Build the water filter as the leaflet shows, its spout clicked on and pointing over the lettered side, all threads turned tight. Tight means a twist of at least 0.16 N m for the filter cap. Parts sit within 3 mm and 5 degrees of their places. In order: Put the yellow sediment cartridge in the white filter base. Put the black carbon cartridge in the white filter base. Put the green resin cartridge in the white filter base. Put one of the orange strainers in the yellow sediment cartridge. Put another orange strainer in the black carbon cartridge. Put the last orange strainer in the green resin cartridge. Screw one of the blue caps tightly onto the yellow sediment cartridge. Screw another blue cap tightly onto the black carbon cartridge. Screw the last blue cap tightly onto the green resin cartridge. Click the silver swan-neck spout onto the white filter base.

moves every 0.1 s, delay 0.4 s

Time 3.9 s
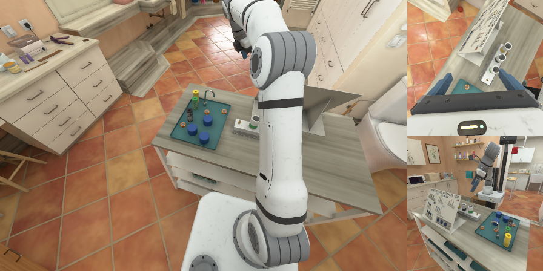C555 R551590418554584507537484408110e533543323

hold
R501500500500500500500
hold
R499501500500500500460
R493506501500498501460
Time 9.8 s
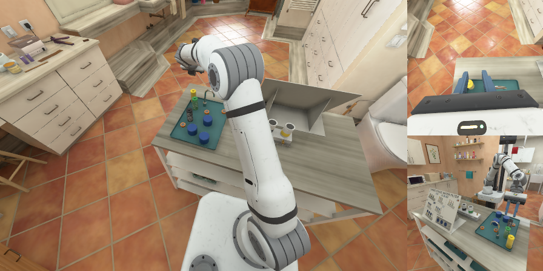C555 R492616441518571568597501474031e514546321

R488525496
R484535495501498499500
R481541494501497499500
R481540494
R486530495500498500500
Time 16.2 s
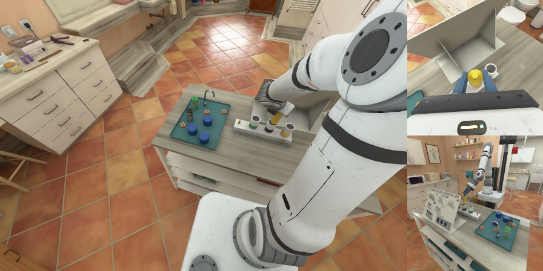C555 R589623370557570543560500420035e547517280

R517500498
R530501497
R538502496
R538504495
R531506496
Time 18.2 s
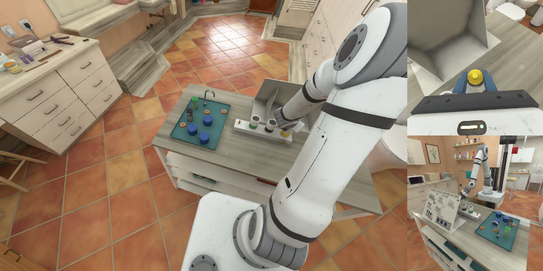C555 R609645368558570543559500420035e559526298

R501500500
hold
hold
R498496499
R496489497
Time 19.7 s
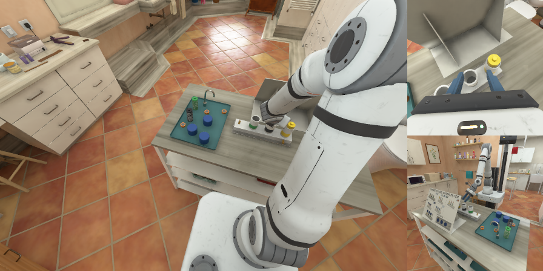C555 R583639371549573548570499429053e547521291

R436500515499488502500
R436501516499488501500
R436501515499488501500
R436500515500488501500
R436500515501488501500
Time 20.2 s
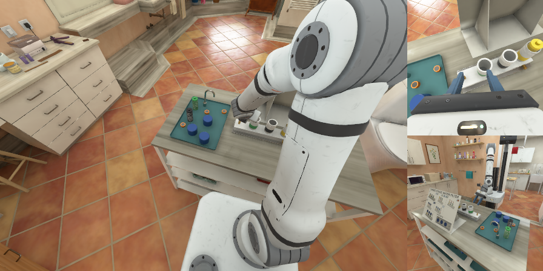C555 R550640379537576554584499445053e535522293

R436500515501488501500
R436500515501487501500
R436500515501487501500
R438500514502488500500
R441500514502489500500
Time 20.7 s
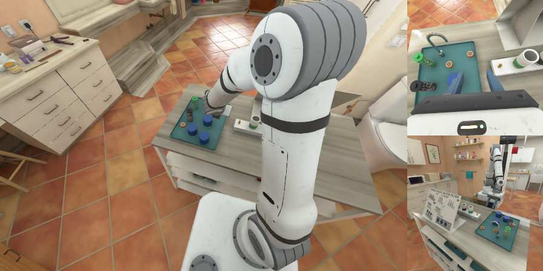C555 R516640387524576560593499464053e523526297

R452500511502491500500
R467500508501494501500
R482499504501497501500
hold
R499499501500499500500
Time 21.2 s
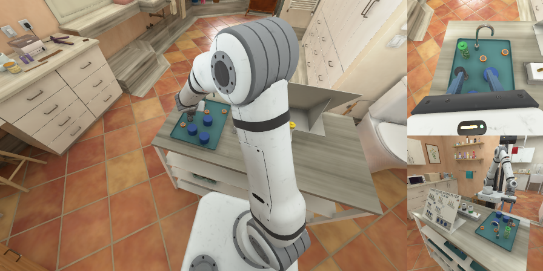C555 R484640394511575566599499484053e512532301

hold
hold
hold
R502507504
R503515510
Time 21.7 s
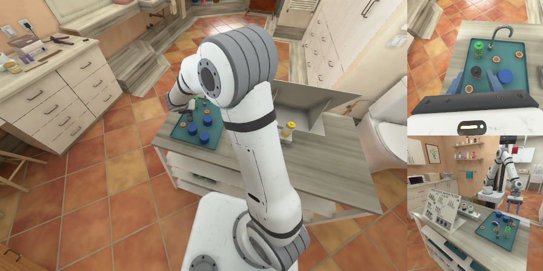C555 R477640396508574567599500489053e510533302

R503525516
R502530518
R502527513
R501520506
R501509501
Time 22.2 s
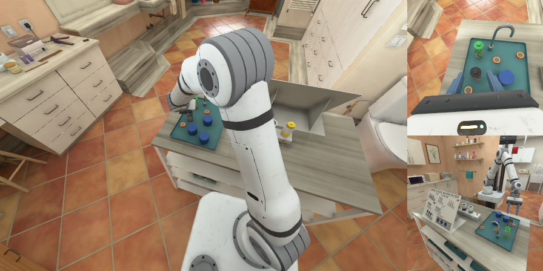C555 R478644399508574567599500489053e508536306

R500503500
hold
R500500500500500500478
hold
hold
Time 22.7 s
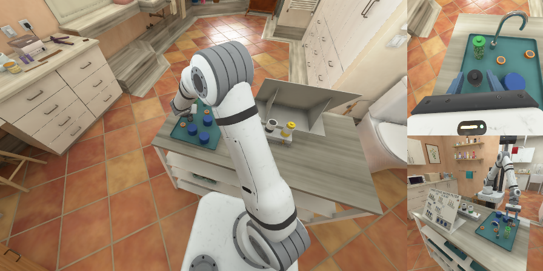C555 R479654403508574567599500488053e506542312

hold
hold
hold
R500500500
R500500500500500500495
hold
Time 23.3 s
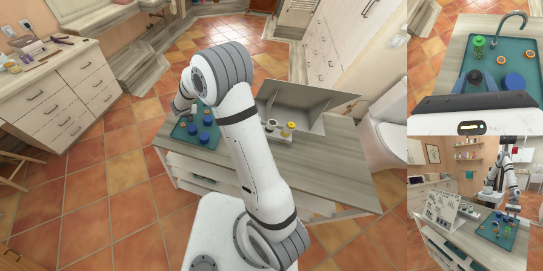C555 R479654404508574567599500489036e506542312

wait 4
R500491500
R502481499
R511469496500502500500
R524464492499505500500
R542468487498509501500
R557476482498512501500
R564480479498513500500
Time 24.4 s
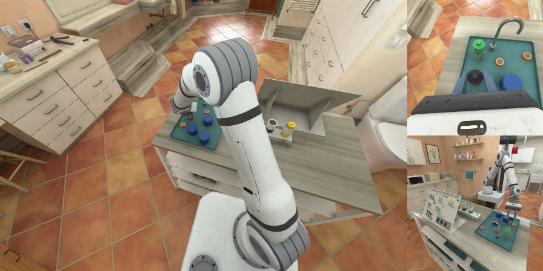C555 R481647403508574567599500488035e509538309

R565480479498513500500
R565480479499513500500
R565480479499514499500
R565480479500514499500
R564480479500514499500
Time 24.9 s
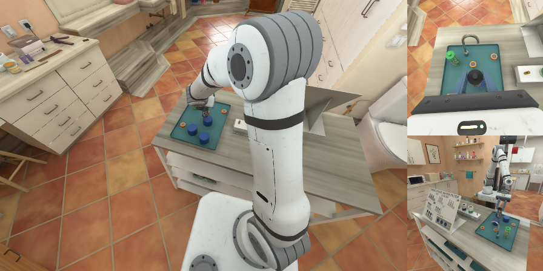C555 R508634394520576562595501469035e524526297

R566481478500514499500
R566484478501514499500
R564491479501514498500
R559499481502514498500
R544504486502511498500
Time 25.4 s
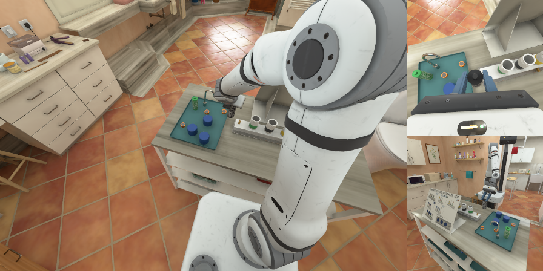C555 R542624382534576555585500447035e536518283

R528506491501507499500
R513504496
hold
hold
hold
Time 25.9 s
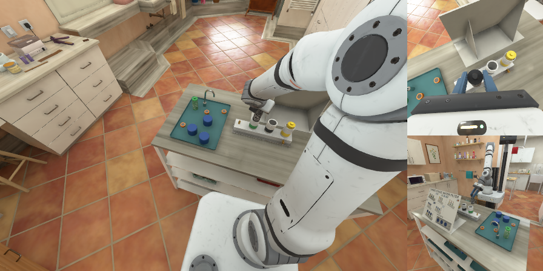C555 R568623374546574549573500431035e542517278

R508500501
R518501502
R530502502
R538502502499501499500
R538503502
R531505502500500499500
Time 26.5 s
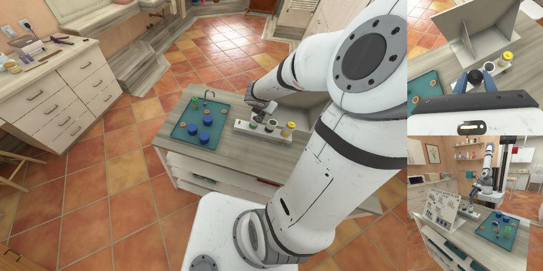C555 R571624374546574548572500431035e544517279

R519510501
R508515500
R501522500
R499528500
R500532500
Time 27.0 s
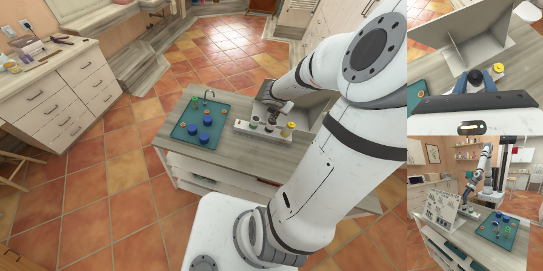C555 R588626375547574548572499430035e549518283

R500532500
R499526499
R499517500
R500508500
R500502500
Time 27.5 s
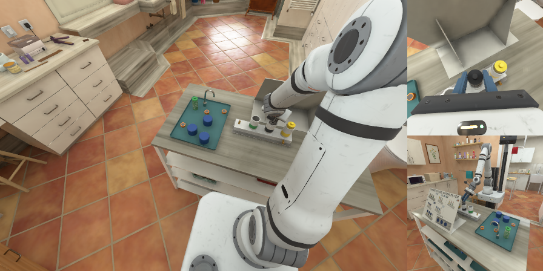C555 R589640375547574548572499430035e551523295

hold
R500501500
R500501500500500500513
hold
hold
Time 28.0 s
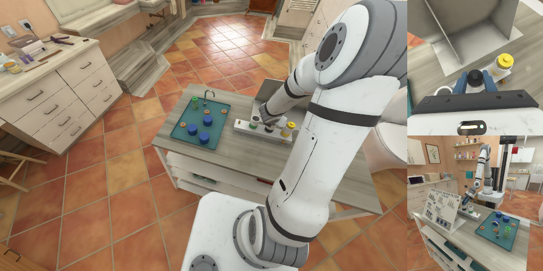C555 R589646375547574548572499430035e552525298

hold
hold
hold
R500498499
R498493497
R494486496
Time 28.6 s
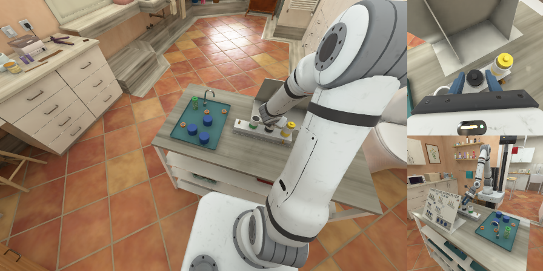C555 R589646375547574548572499430048e552525299

R486478496499499500500
R477475498499497500505
R464483508499495501500
R452495519500493501500
R445502527500492501500
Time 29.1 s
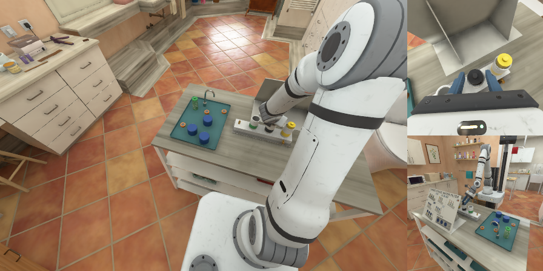C555 R587642374547574548572499430048e550522293

R443503528499491501500
R443502527500490501500
R442503527500490501500
R442503528500490500500
R442503528501490500500
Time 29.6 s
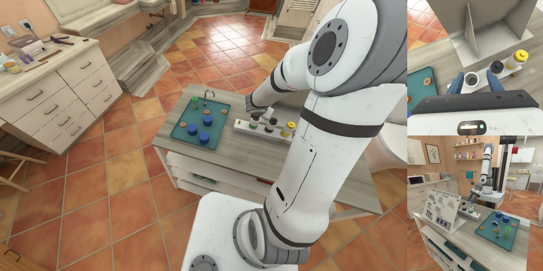C555 R565637381541575552579499439053e541522294

R443503527501491501500
R443503527501491501500
R442502528501490500500
R442502528502490500500
R442502527502490500500
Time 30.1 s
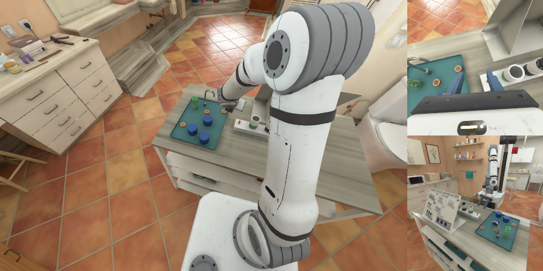C555 R534639396531575558588499453053e530528302

R443503527502491500500
R446502526502491500500
R451502523502492500500
R464501517502494500500
R478500511501496500500
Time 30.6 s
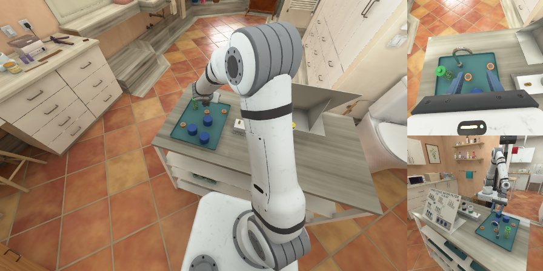C555 R504640411521574564595500469053e517536311

R491499505
R497499502
hold
R500500500
R501501500
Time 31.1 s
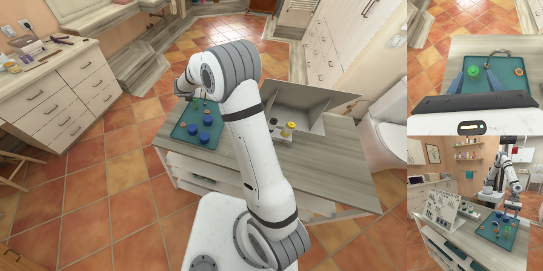C555 R485641420515572568598500479053e510543315

R502506504
R502513510
R503522516
R504527519501499500500
R503525514
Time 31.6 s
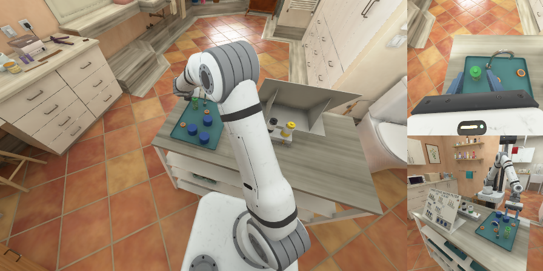C555 R485641421515572568598500479053e510544316

R502518506
R500509501500500500500
hold
hold
R500500500500500500478
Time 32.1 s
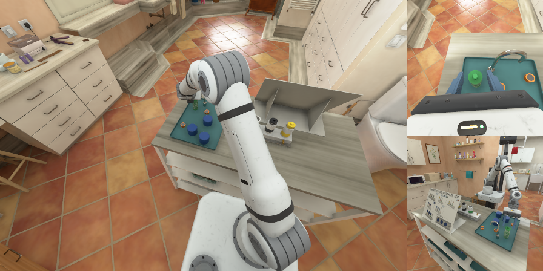C555 R486652428514572568598500480053e508552324

hold
hold
hold
R500500499
hold
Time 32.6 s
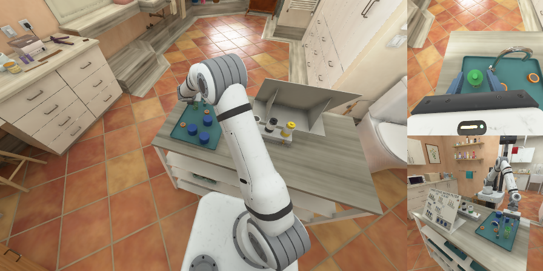C555 R486654428514572568598500480045e508553324

R500500499500500500495
R500500500
hold
hold
R500491500
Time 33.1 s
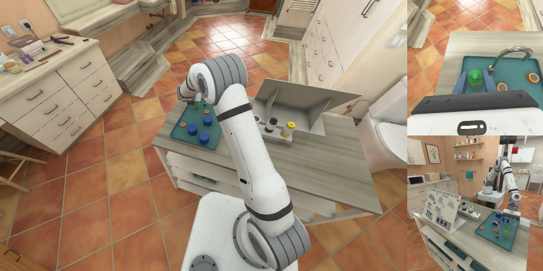C555 R486654428514572568598500480035e508553324

R502482498
R513475490500502500500
R526474480499505500500
R539476470499507501500
R547479462499509500500
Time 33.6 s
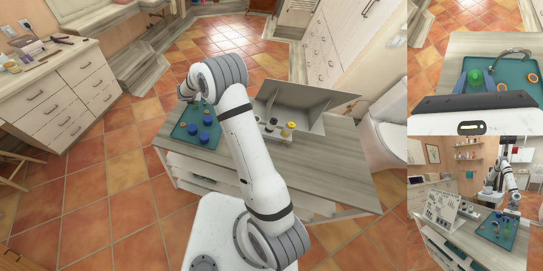C555 R486651428514572568598500480035e509551323

R552480459499510500500
R552480459499510500500
R553481459500510500500
R553481459500510499500
R552481459500510499500
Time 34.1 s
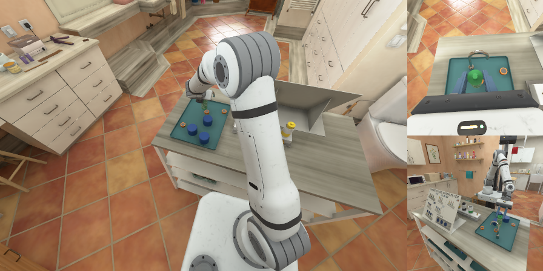C555 R506639412522573565595500468035e519535310

R552480459500510500500
R551481460500510500500
R547482463500509499500
R535487473500507499500
R522492483500505499500
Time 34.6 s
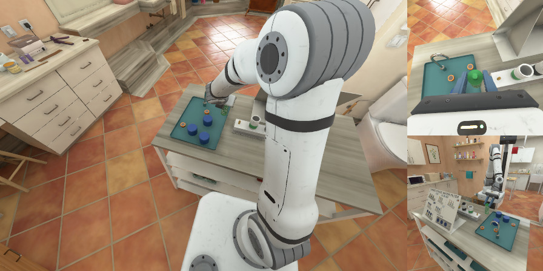C555 R533629390533572561588500452035e532522292

R511496492
hold
hold
hold
R507500502
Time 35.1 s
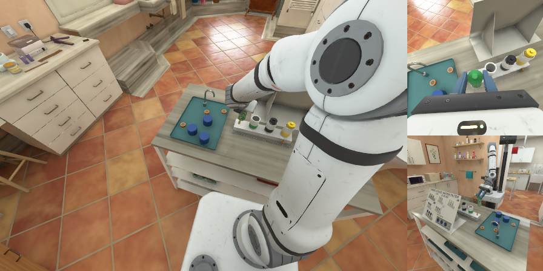C555 R549624377539572557582500443035e538517279

R517501504
R530502506
R537502508
R537503508
R531505507
R519510504
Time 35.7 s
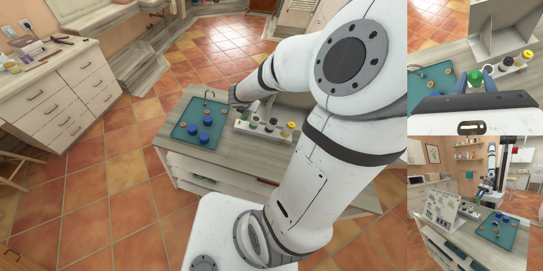C555 R554624378540572557582500443035e540517280

R507515502501500500500
R501522500
R500528500
R500532500
R499533500
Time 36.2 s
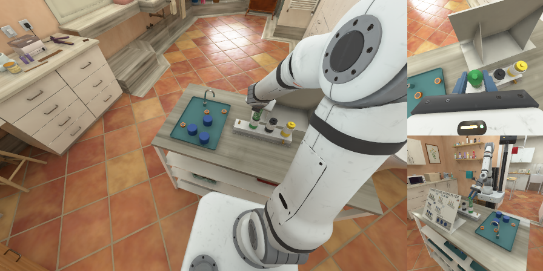C555 R569628382540572557582500443035e544519286

R499526499
R500517499
R500507499
hold
R500502500
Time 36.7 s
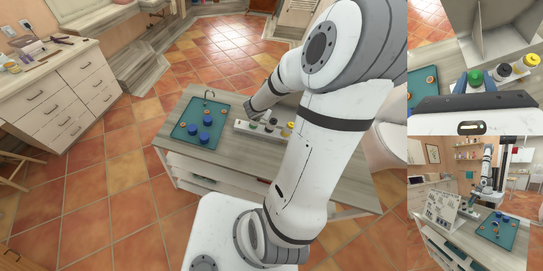C555 R569643382540572557582500443035e544524298

hold
R500502500499500500513
hold
hold
R500501501500500501500
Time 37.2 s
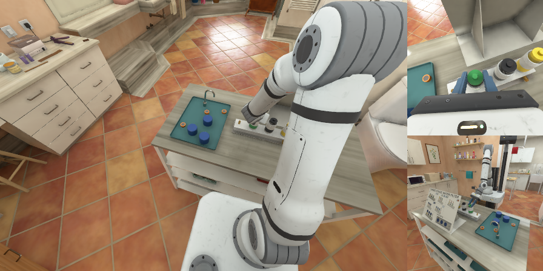C555 R569646382540571558582500443035e544525300

R499500501
R498493498
R495484494500501501500
R488479491502505506500
R481478491505512513500
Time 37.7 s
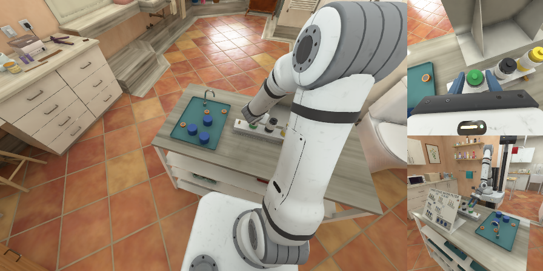C555 R569646382540572557582500443048e544525300

R472487496510523525500
R464498501513533535500
R461506504512539540500
R460507505511541541500
R460507505509542541500
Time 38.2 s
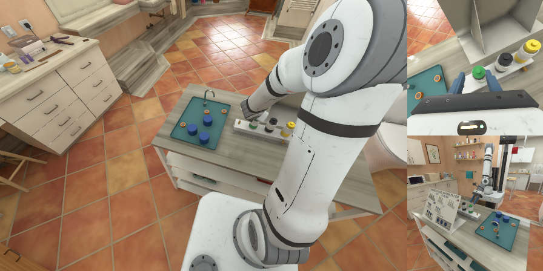C555 R561637379535575557569521430048e542520290

R460507504507543540500
R460507505505544539500
R460507504503544539500
R460507504501545539500
R460507504498545538500
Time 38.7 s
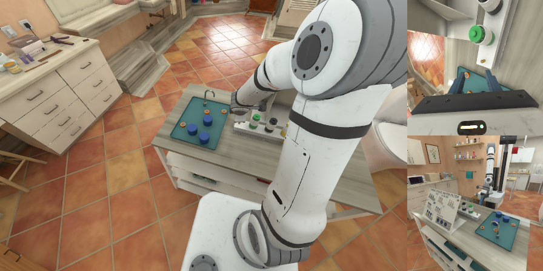C555 R540641381517584552476555420048e538521292

R461507504496545536500
R461507503494544535500
R460507503492545535500
R459506504490546535500
R459507503488546535500
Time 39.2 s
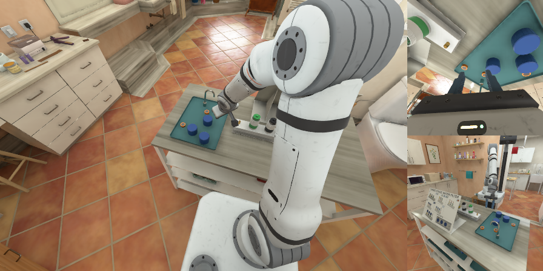C555 R519644384497589546403510476048e534524296

R460506503486546534500
R461508503483546533500
R461509504481546532500
R461512504479546532500
R463514502477545531500
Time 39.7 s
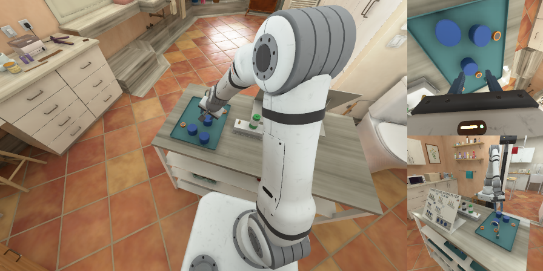C555 R498647386477589540431456557048e529528302

R466516502476542529500
R469516502477538526500
R477513502482528520500
R486509501488518513500
R494504500494508506500
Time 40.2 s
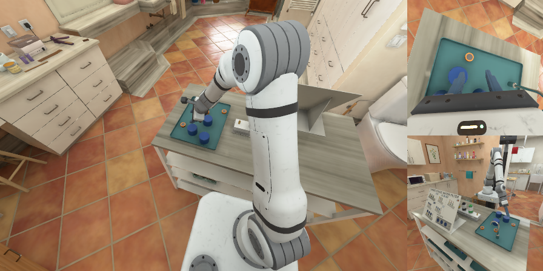C555 R479654388458584533522474594048e523535311

hold
R500500499500500500500
hold
hold
R497507502
